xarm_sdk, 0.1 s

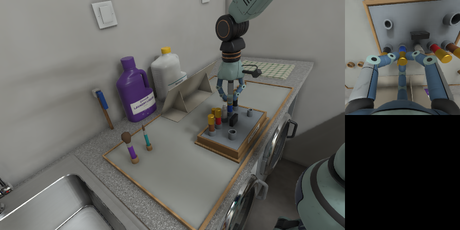R 363 -95 121, -1 0 -100, 55 83 0, 16, tips 0 -16 146, 13 8 145, -14 8 145. Base. Camera 96 469 475, 61 -58 -55, -75 -65 -15
arm.set_servo_cartesian([363.1, -94.9, 121.2, -179.9, -0.5, 146.5])
arm.set_gripper_position(93)
arm.move_thumb(0.0, -15.7, 145.5)
arm.move_index(13.3, 8.2, 145.5)
arm.move_middle(-14.2, 7.5, 145.4)
base.move(0.0, 0.0, 0.0)

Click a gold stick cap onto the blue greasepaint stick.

arm.set_servo_cartesian([363.3, -95.1, 120.8, -179.9, -0.4, 146.5])
arm.set_gripper_position(5)
arm.move_thumb(0.0, -8.0, 142.4)
arm.move_index(4.3, 2.7, 141.0)
arm.move_middle(-4.7, 3.5, 140.9)
